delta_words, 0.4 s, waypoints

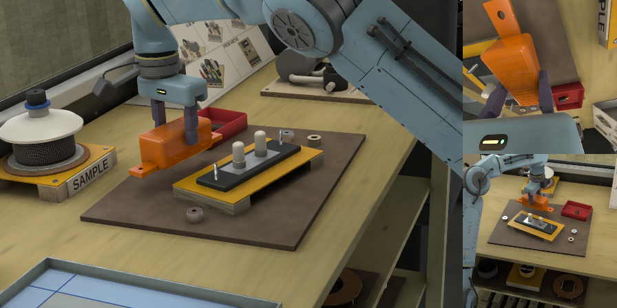R -126 384 1057, -1 100 0, -78 -1 63, 51. Camera 1331, -2 38 93, 100 6 0

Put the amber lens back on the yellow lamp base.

R right 82 up 46 near 12 tipaway 0 close 5
